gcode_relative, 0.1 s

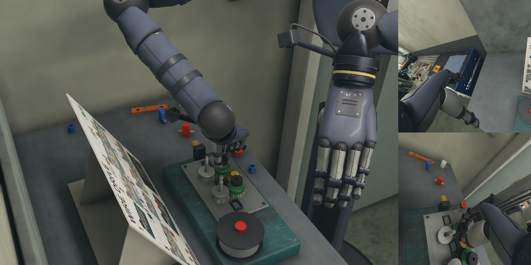R 227 -293 977, 0 0 -100, -100 9 0, 20, tips 16 29 124, 24 64 125, 6 64 125, -10 40 59, -21 39 53. L 503 -78 1238, 0 0 -100, -100 0 0, 96, tips 15 12 123, 21 -106 124, 4 -106 125, -13 -107 122, -28 -104 102. Camera 1074 -126 1739, -76 -20 -62, -26 97 0

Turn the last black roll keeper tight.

T1 G91 G1 X0.7 Y-0.2 Z0.0 A-0.1 B0.1 C-6.0 S4.8
T1 M100 (ring) 0.1 0.8 -1.2
